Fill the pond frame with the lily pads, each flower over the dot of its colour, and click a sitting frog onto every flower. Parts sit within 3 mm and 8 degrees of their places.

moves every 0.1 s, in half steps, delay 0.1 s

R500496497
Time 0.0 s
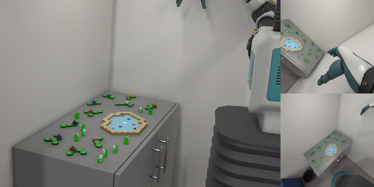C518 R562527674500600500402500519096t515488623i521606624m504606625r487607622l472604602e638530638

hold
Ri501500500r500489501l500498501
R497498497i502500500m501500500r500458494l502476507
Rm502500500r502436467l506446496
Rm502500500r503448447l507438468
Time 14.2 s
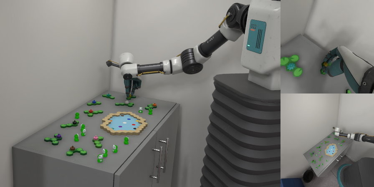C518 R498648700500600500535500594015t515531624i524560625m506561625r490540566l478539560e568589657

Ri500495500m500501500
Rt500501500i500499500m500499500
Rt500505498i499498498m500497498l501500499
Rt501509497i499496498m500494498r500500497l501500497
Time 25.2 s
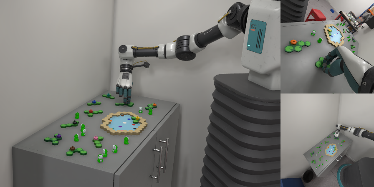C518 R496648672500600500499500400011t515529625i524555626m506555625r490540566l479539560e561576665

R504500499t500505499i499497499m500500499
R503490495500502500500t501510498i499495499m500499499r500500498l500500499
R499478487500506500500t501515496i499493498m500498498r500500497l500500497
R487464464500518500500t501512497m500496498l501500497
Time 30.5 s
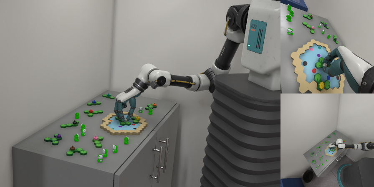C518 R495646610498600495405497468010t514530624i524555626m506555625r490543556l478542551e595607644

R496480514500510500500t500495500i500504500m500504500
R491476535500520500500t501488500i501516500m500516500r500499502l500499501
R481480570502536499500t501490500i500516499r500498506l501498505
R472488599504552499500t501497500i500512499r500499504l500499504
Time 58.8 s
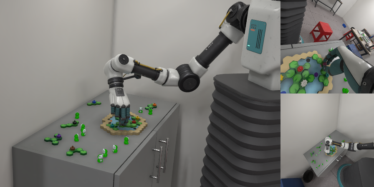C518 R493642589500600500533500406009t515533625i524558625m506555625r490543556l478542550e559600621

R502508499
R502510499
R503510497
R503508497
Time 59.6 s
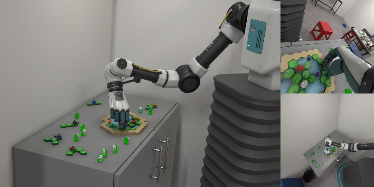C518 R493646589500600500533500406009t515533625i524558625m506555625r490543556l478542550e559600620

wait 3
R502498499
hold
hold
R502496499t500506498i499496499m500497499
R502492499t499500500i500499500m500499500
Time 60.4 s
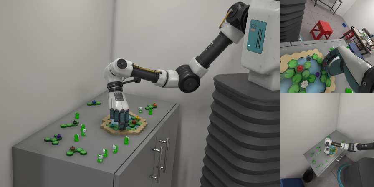C518 R492647589500600500532500405009t515534625i524558625m506555625r490543556l478542550e559600620

R502490499t500498500i500502500m500502500
R503486500t500496500i500504500m500504500
R501478504500506500500t500491499i500511499m500514499r500499502l500499501
R496470511500514500500t500488499i500513499m500516499r500497503l501498505
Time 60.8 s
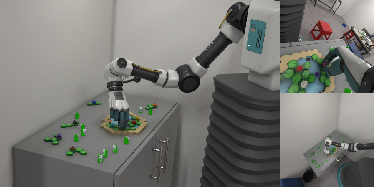C518 R492645589500600500532500405013t515531625i524561626m506557626r490543556l478542550e559600620

R488472529500532500500t500492500i500509500m500512500r500498506l500499504
R480480547500550500500t500497500m500505500r500499504l501498504
R475490559499566498500l500499504
R473494563499572498500i500499500r500500502l501499504
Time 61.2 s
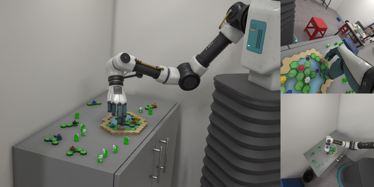C518 R490641594500600500512500401037t515521624i524572625m507572625r490541561l478540555e561600629

R472496565497574500500r500500502
R470496566498576501500r500500502
R470496566498576501500r500500502l500500501
R470498566500576500500r500500502
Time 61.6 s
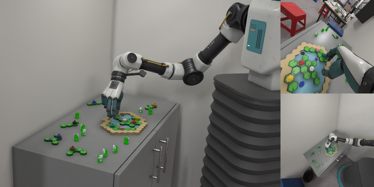C518 R484641607501600498462499407036t515521624i524572625m507572625r490541563l479539559e568598644

R470498566498574501500r500500502
R470496566498574501500
R470496566498576501500
R470498566500576500500
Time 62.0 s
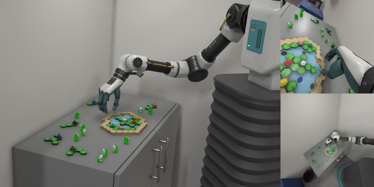C518 R477640621500600497421498438036t515521624i524572625m507572625r490541565l479539559e574596652

R470498566501576502500
R470500566501576502500
R470498566501576502500
R470498566500578500500
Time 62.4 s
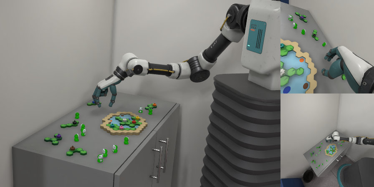C518 R471640635497600497401497486036t515521624i524572625m507572625r490541566l479539559e575597651

R470498566500576500500
R470498566501576502500
R469498565501576502500
R469498565502578499500
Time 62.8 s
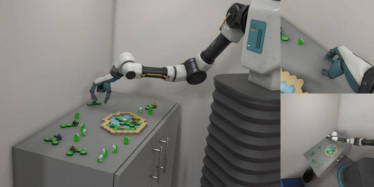C518 R464640649495600498407496537036t515521624i524572625m507572625r490541566l479539559e570598645

R472498562502574499500
R473498558502570499500
R482504543502554499500
R487506527502536499500
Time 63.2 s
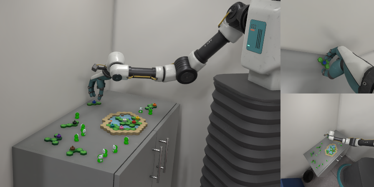C518 R458641662495600500437496578036t515521624i524572625m507572625r490541566l479539559e557594636

R498506513502518499500
hold
hold
hold
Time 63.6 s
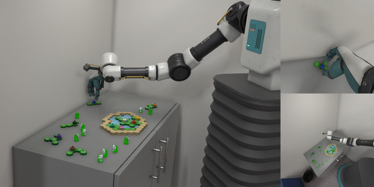C518 R456642666495600502451496587036t515521624i524572625m507572625r490541566l479539559e551591632

R503496497
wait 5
R503494500
hold
hold
hold
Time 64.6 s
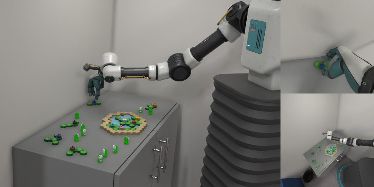C518 R456642666496600502451496587036t515521624i524572625m507572625r490541566l479539559e551591632

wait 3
R503506497t500505500i500495500m500496500
R503516497
R503522497i500495500m500496500
R503520497t500504500i500495500m500496500
R503514497i500495500m500496500
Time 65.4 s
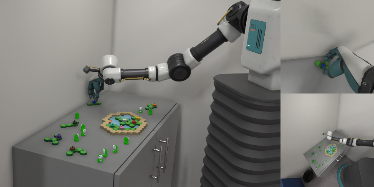C518 R456645666496600502451496587027t515526624i524567625m507568625r490541566l479539559e551591631

R503508500t500504500i500495500m500496500
Rt500504500i500495500m500496500
R503498497t500504500i500495500m500496500
R503498497t500504500i500495500m500496500
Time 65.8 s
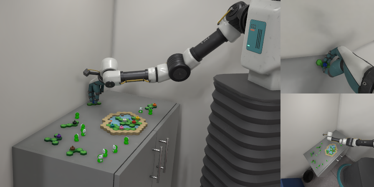C518 R456648666496600502451496587018t515530624i524561625m506564625r490541566l479539559e550591630

R503500497t500504500i500494500m500495500
Rt500499500i500499500m500495500
Rt500502499i499498499m500499500
Rt501507498i499497499m500499499r500500499l500500499
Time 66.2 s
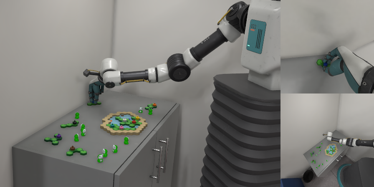C518 R456648666495600502451496587011t515532625i524556626m507559625r490541566l479539559e550591630

Rt501513496i499495498m500498498r500500497l501500497
R503488497t501511497
R506476495500496500500m499496498r500500497
R511462482500482500500r500500497l501501497
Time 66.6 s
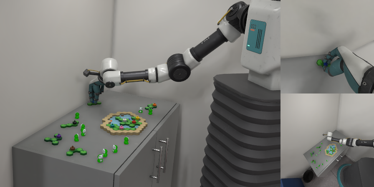C518 R456647665496600502451496587009t515534624i524556625m507560625r490541563l479539557e550591630

R521456469500468500500
R530450450500450500500t502510497i499495498r500500497
R535446437500440500500r499500497l500500498
R539444429500434500500l500500498
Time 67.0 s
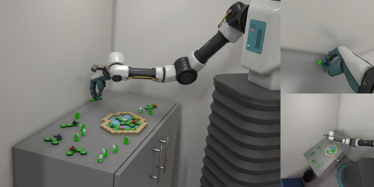C518 R460639658495600501430496572009t515534624i524556625m506559625r491541560l479540554e559596636

R537442430498432501500i498494498m500495498r500501498
R537446433499434498500r500501498l500501499
R531450438499440498500
R525462452499456498500
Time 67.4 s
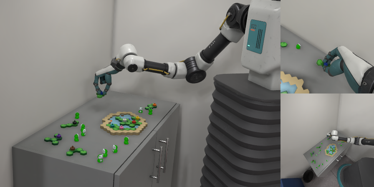C518 R467629644496600499406496534009t515534624i524556625m506559624r490541557l479540552e571597648

R515474468497470500500t501510497r500501499l500501499
R508486485
R503494495500494500500
hold
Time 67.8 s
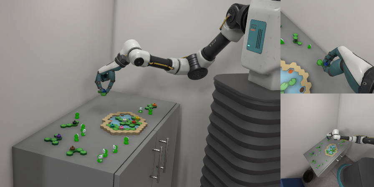C518 R470625639496600497401497516009t514534624i524556625m506559624r490542556l478541551e573594654

hold
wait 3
R499496498
hold
hold
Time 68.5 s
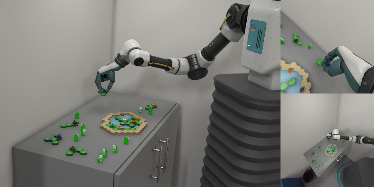C518 R470625639496600498401496516009t514534624i524556625m506559624r490542556l478542551e573594654

hold
R502502499
R502516499e500516503
R503532497e500532506
R503540497e499542508
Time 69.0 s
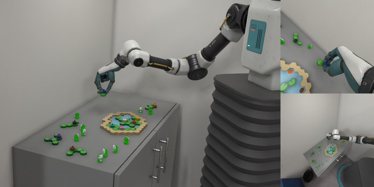C518 R470626639496600498401496516009t514534624i524556625m506559624r490542556l478542551e573595653

R502526499e498530510
Re497512508
hold
R500494497
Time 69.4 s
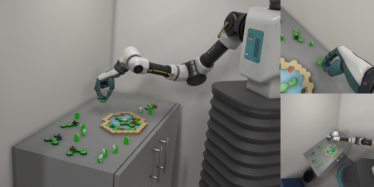C518 R470633639496600498401497516009t514534624i524556625m506559624r490542556l478542551e573602654

hold
R502498499
hold
B502503497
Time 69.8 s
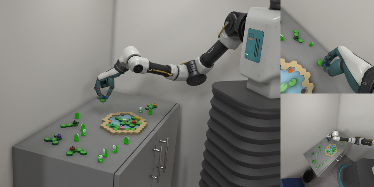C518 R470632639496600498401496516009t514534624i524556625m506559624r490542556l478542551e573602654

B507511488
B514523474
B521535461
B527544451
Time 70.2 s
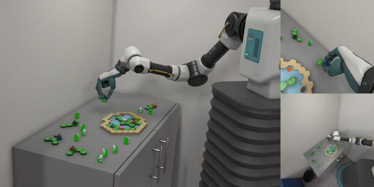C518 R472633641496600497402496519009t514534624i524556625m506559624r490542556l478542551e575602651

B532550444
B535554439
B535553439
B533550442
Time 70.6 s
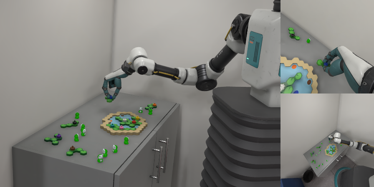C518 R479632638495600499406496534009t514534624i524556625m506559624r490542556l478542551e583602634

B529544449
B523537458
B516526470
B508513484
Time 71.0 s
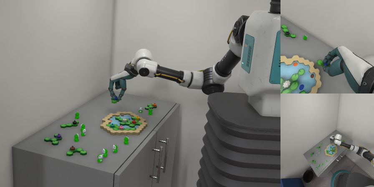C518 R485633638496600499412497548009t514534624i524556625m506559624r490542556l478542551e588601618

hold
hold
hold
hold
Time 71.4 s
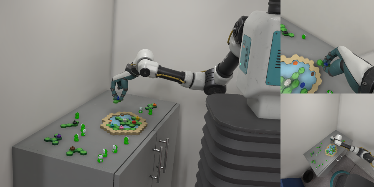C518 R487633639495600499414497551009t514534624i524556625m506559624r490542556l478542551e589601616

hold
hold
hold
hold
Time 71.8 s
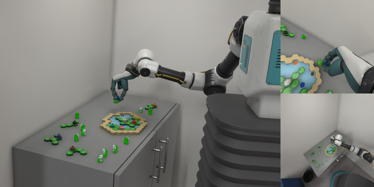C518 R486632638496600499414496550009t514534624i524556625m506559624r490542556l478542551e588602615

hold
hold
R505498493500492500500
R508500488500482500500
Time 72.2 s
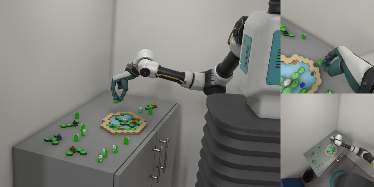C518 R486633638496600499414497550009t514534624i524556625m506559624r490542556l478542551e588602615

R514502483500466500500
R518504479500454500500
R523508472500442500500
R525510468500436500500
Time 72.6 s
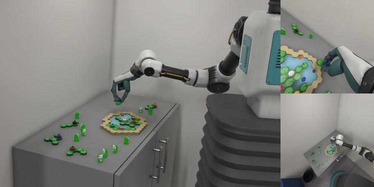C518 R489634635496600499405497532009t514534624i524556625m506559624r490542556l478542551e593598621

R525508468498434501500
R525508468498434501500
R525510468500434500500
R525510468500436500500
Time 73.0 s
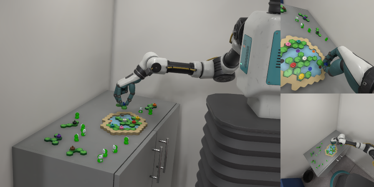C518 R494636629497600497401496487009t514534624i524556625m506559624r490542556l478542551e599588629

R522510470500438500500
R522510473498442501500
R516514478499456498500
R511516485500472500500
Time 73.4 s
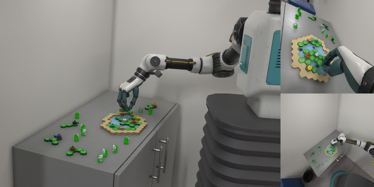C518 R498639624498600496415496447009t514534624i524556625m506559624r490542556l478542551e598585631

R506512492500486500500
R503502497500496500500
hold
hold
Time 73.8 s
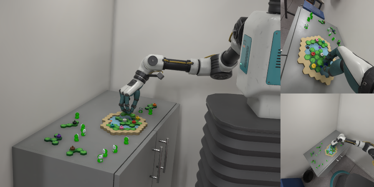C518 R500642622499600495423496437009t514534624i524556625m506559624r490542556l478542551e596587630

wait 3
R502500496500504500500
R502504493497510500500
R502506493496512501500
R502506496498508501500
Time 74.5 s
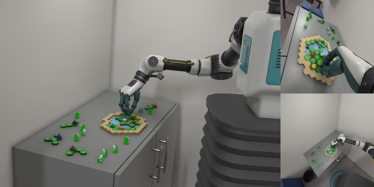C518 R500642622499600495421496439009t514534624i524556625m506559624r490542556l478542551e597587630

R502508499
R500510497
R500510497
R500508497
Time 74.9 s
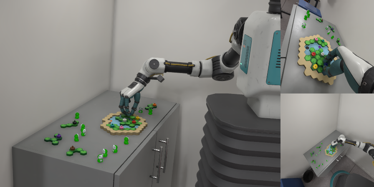C518 R500645621498600494419495442009t514534624i524556625m506559624r490542556l478542551e598588629

R502506499500502500500
R503504497500504500500
R503504497
hold
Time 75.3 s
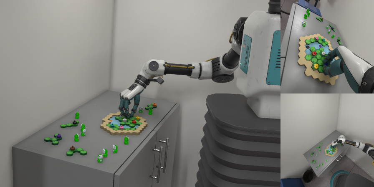C518 R500647621498600494418495443009t514534624i524556625m506559624r490542556l478542551e598590628

hold
hold
R500498497
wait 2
R502496499t501505499i499496499m500498499
R502494499t499500500i500499500m500499500
